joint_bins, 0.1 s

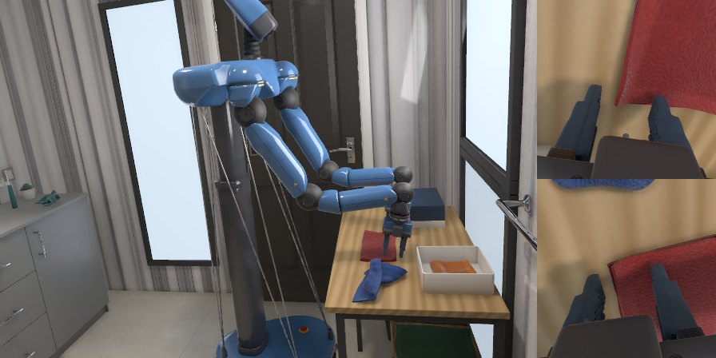R joints -9 24 72 1 -106 95, 534 -137 32, -17 -2 -98, -98 -8 17, 46. L joints -14 23 73 3 -106 -71, 525 94 32, -17 -2 -98, -98 -9 18, 46. Torso joints 708. Base. Camera 639 -1604 712, -34 91 -25, 94 32 -11

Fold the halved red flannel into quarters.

128 127 134 128 125 128 124 128 127 134 127 126 128 126 128 128 128 128
